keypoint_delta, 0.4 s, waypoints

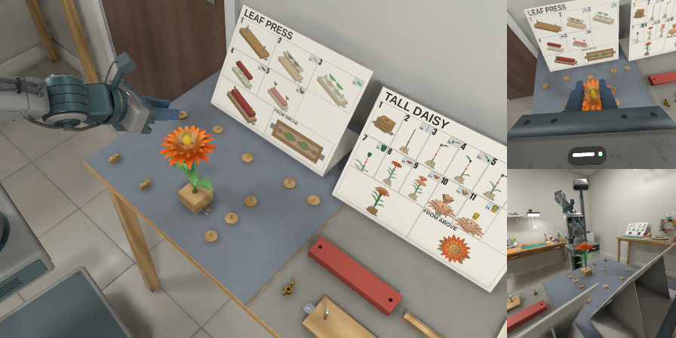R -166 656 681, 61 59 53, 65 0 -76, 25. Camera 1793, 0 78 63, 100 0 0

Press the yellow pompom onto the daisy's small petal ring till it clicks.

R496490496500500500500500500
